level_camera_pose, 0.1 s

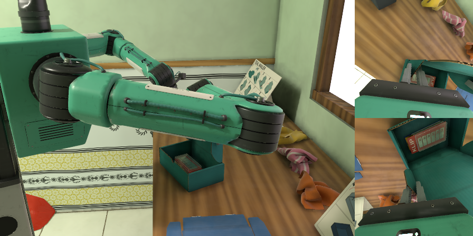R 131 495 1013, 30 91 29, -33 -18 92, 14. L 27 494 1211, 46 88 9, 56 -20 -81, 15. Base. Camera 674, -1 38 93, 100 1 0
R533624503530591529467482592014 L507624553546588509556480419015 B500500500

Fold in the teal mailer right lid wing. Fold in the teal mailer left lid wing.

R531624505527595514470495595010 L508623550535592518560493420010
